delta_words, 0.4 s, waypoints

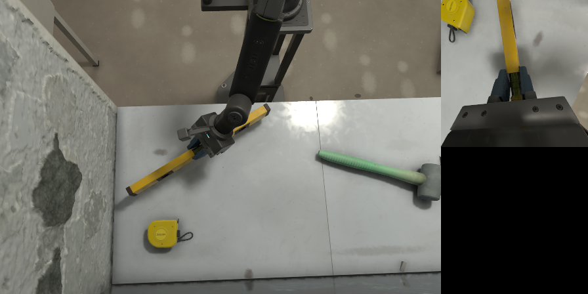R -52 865 174, -54 77 -34, -53 0 85, 22. Camera 943, 1 98 20, 100 -1 0

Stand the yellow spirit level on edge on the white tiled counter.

R down 14 close 22
